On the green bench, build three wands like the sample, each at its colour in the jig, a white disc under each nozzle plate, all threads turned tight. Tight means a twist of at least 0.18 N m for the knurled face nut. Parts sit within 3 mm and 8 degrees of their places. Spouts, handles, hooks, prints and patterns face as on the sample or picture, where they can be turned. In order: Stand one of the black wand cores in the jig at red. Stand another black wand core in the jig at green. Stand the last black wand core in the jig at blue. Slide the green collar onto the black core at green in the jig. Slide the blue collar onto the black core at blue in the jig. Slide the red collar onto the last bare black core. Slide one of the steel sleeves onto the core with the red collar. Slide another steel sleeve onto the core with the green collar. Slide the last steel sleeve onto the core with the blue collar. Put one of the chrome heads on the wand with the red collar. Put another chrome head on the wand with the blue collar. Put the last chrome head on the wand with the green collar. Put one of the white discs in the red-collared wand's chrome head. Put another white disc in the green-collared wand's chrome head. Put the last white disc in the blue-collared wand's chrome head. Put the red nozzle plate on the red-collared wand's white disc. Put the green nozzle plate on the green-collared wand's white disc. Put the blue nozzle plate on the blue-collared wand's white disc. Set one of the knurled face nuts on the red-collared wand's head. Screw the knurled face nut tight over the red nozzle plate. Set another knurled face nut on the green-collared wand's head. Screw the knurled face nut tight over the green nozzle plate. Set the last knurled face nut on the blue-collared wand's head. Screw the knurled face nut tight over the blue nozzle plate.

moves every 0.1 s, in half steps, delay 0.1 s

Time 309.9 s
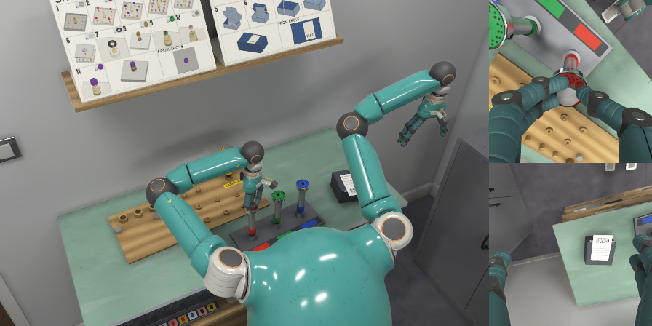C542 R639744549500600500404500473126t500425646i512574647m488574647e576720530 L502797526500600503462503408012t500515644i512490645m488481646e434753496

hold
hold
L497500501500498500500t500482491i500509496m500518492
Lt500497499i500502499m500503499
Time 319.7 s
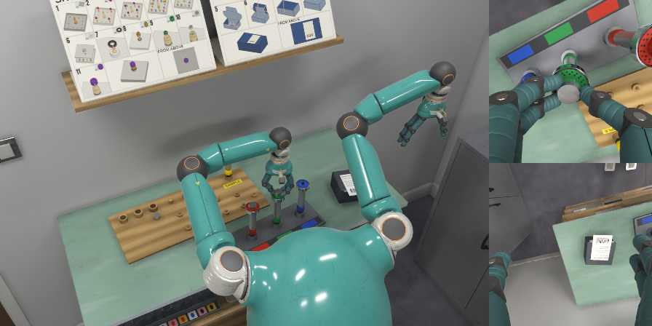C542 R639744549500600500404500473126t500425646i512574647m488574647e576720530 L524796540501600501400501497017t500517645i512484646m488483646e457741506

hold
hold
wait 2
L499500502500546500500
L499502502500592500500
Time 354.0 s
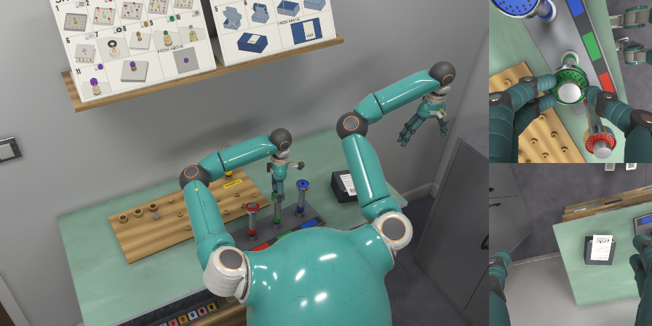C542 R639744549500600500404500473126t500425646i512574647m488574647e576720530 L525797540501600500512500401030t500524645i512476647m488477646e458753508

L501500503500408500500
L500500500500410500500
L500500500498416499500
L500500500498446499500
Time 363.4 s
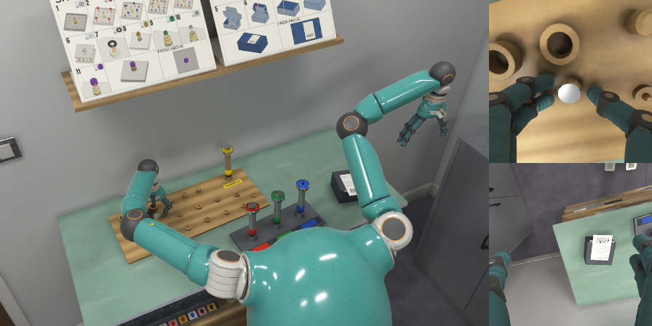C542 R639744549500600500404500473126t500425646i512574647m488574647e576720530 L412838551500600500598500520035t500526646i512475646m488475647e416769477

hold
Lt500494500i500504500m500505500
Lt500494500i500506500m500505500
Lt500494500i500506500m500505500
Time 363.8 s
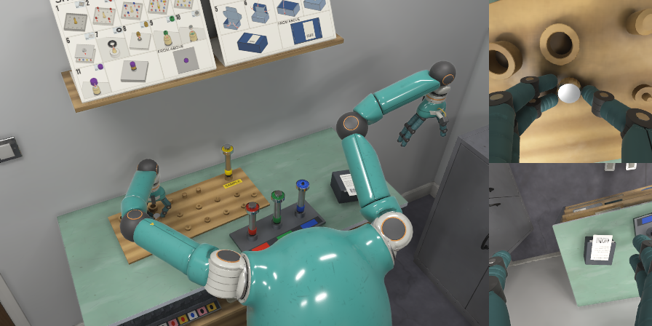C542 R639744549500600500404500473126t500425646i512574647m488574647e576720530 L412838551500600500598500520024t500520646i512479647m488480647e416769477

Lt500494500i500505500m500505500
Lt500496498i500502499m500502499
Lt500491496i500506497m500506497
Lt500486494i500511496m500511496
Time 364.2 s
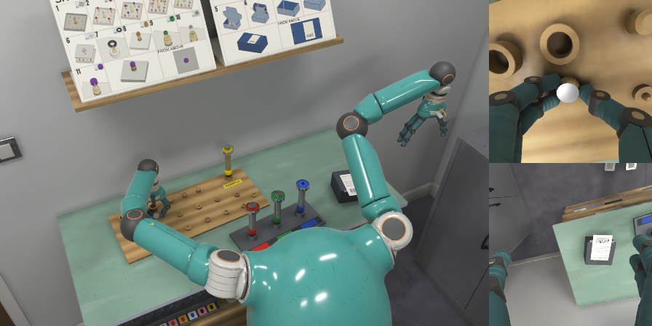C542 R639744549500600500404500473126t500425646i512574647m488574647e576720530 L412838551500600500598500520019t500518646i512481647m488481647e416769477

Lt500485494i500512496m500512496
L503492499t500485494m500512496
L504476499
L523458502501496498500
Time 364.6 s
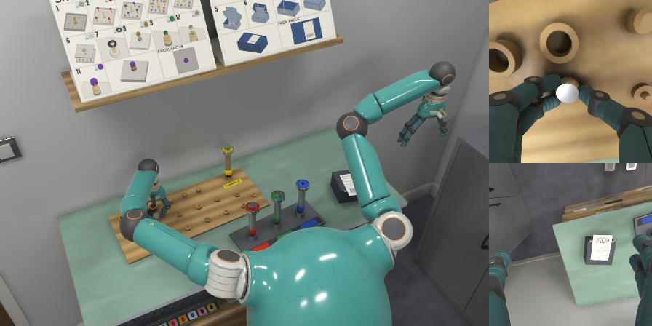C542 R639744549500600500404500473126t500425646i512574647m488574647e576720530 L413837551500600500598500520017t500516645i512482646m488482646e416768477

L554450503501492498500i500512496
L580448501500476500500
L593448502500452500500
L597450503498434499500
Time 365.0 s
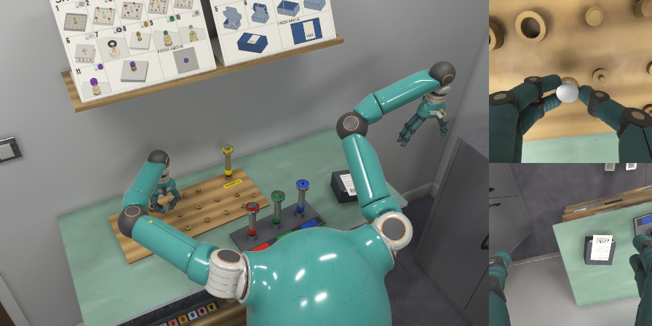C542 R639744549500600500404500473126t500425646i512574647m488574647e576720530 L425826551500600501594500533017t500516645i512482646m488483646e416764476

L599452504498430499500
L599456504500430500500
L601456502500428500500
L599458502499428497500
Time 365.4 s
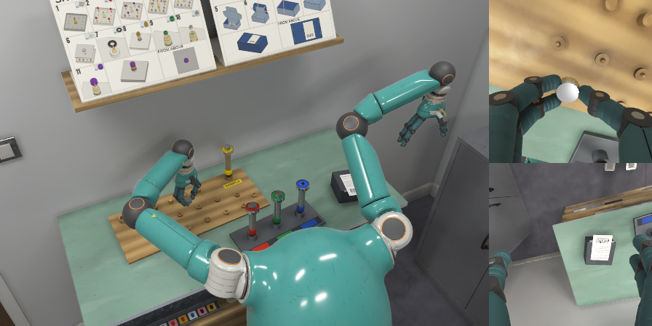C542 R639744549500600500404500473126t500425646i512574647m488574647e576720530 L447816552500600501565500576017t500516645i512482646m488483646e419759481

L599458504499430497500
L597460503498430499500
L599460502500428500500
L599462502500428500500
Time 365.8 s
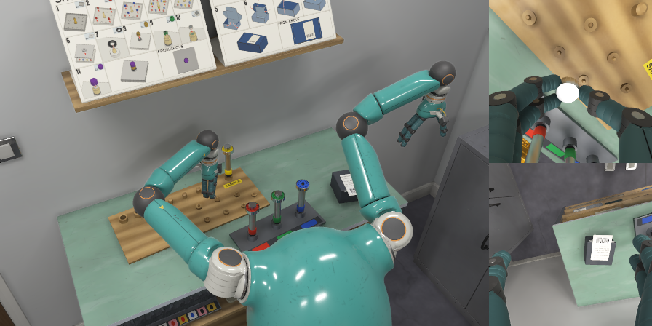C542 R639744549500600500404500473126t500425646i512574647m488574647e576720530 L466808552501600500525500597017t500516645i512482646m488483646e426756489

L599462502500430500500
L599464502499430497500
L600466504499428497500
L600466504500428500500
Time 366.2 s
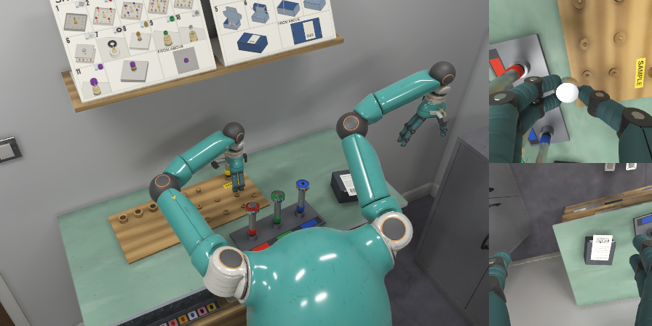C542 R639744549500600500404500473126t500425646i512574647m488574647e576720530 L490798552501600500466500594017t500516645i512482646m488483646e437751497

L599468502500428500500
L599470502500430500500
L599472504500430500500
L599476504501430498500
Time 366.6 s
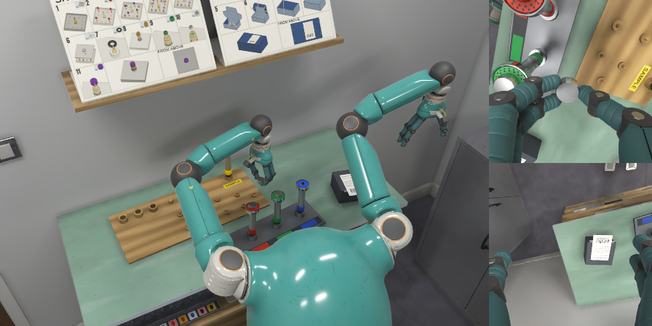C542 R639744549500600500404500473126t500425646i512574647m488574647e576720530 L512792553500600501424500565017t500516645i512482646m488483646e452746505

L601478502501428498500
L601484502500428500500
L603492503500430500500
L590508503501444498500
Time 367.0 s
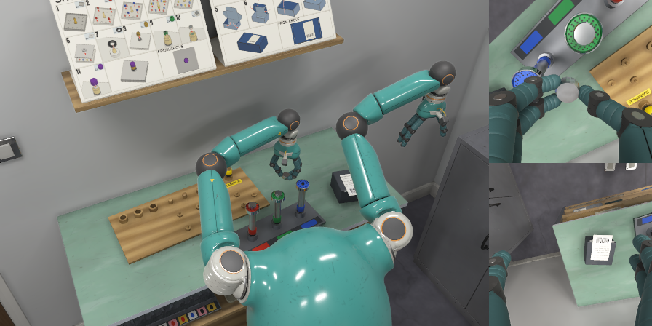C542 R639744549500600500404500473126t500425646i512574647m488574647e576720530 L534788553500600500401500517017t500516645i512482646m488483646e471742510

L566528500501472498500
L538530501
L515516501
hold
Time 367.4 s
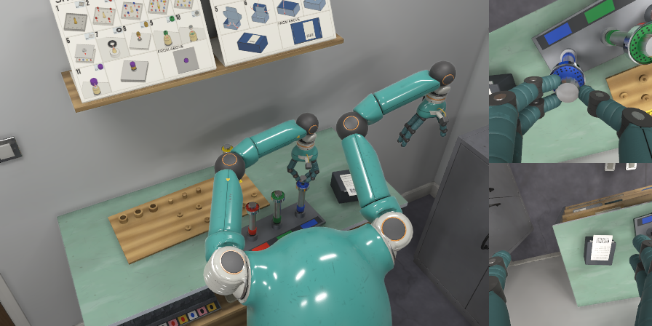C542 R639744549500600500404500473126t500425646i512574647m488574647e576720530 L547792553501600500400501498017t500516645i512482646m488483646e485743511

hold
L500500500500500500500
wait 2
L500502500
L499504502
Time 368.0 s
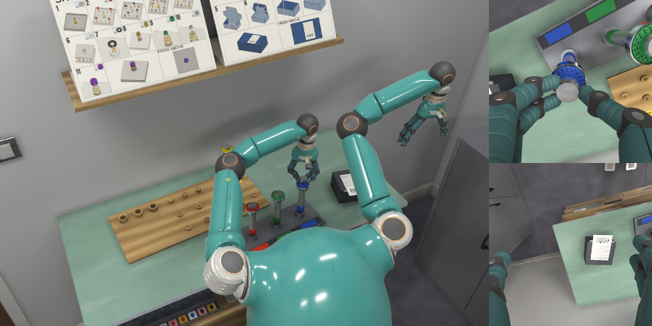C542 R639744549500600500404500473126t500425646i512574647m488574647e576720530 L547792553501600501400501498017t500516645i512482646m488483646e485743511

L499508504
L501510503
L502510501
L500510500
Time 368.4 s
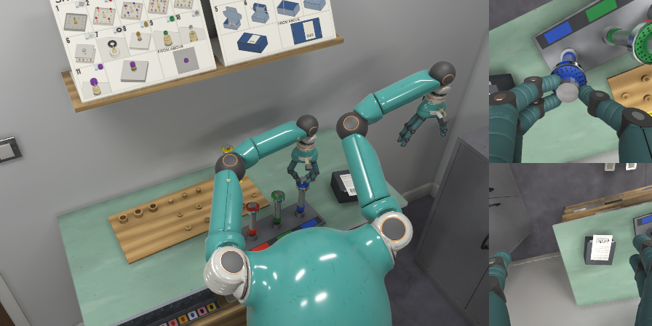C542 R639744549500600500404500473126t500425646i512574647m488574647e576720530 L547794554501600501400501498017t500516645i512482646m488483646e485744511

L500510500
L500508500
L500506500
L500500500
hold
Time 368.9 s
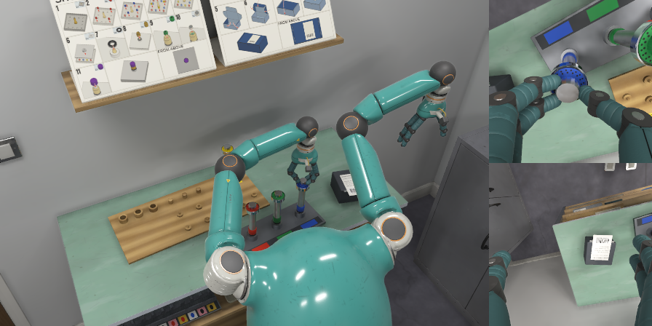C542 R639744549500600500404500473126t500425646i512574647m488574647e576720530 L547796554501600501400501498016t500516645i512482646m488483646e485745511

hold
hold
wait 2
L499500502500544500500
L499500502500588500500
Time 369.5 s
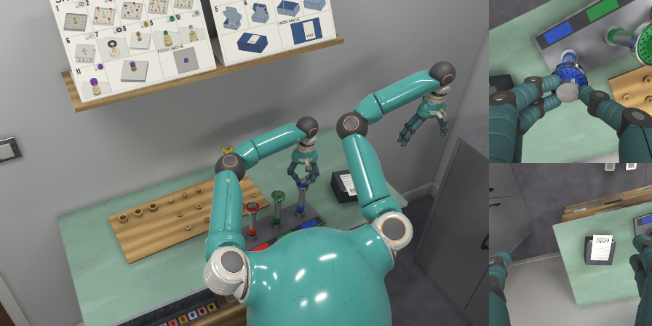C542 R639744549500600500404500473126t500425646i512574647m488574647e576720530 L547795554501600501400501502016t500516645i512482646m488483646e485745511

L501500503500606500500
L501500503502608501500
L502500501502606501500
L502500501502606501500
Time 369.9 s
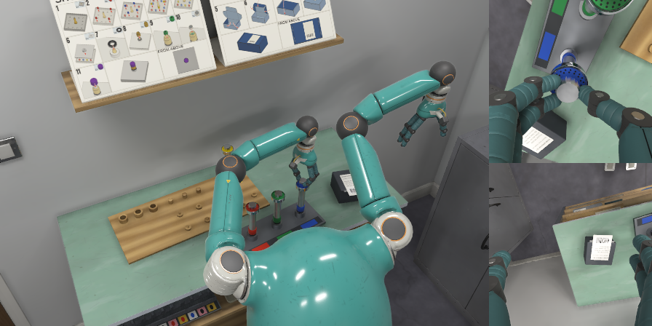C542 R639744549500600500404500473126t500425646i512574647m488574647e576720530 L547795554501600500424500565017t500516645i512482646m488483646e485746512

L502500501502608501500
L502500501501610503500
L501500498501608503500
L501500498500606500500
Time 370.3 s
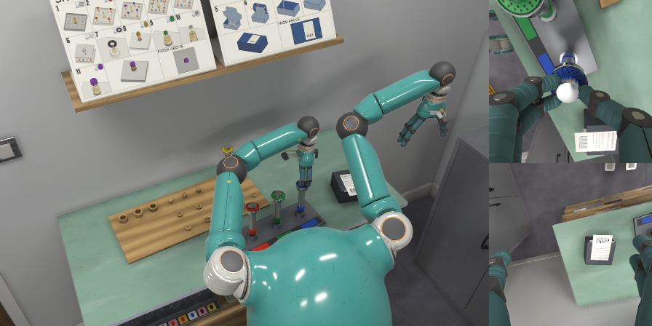C542 R639744549500600500404500473126t500425646i512574647m488574647e576720530 L547795554500600501504499600017t500516645i512482646m488483646e486747512

L500500500500608500500
L502500501500608500500
L503500499500608500500
L501502498502608501500
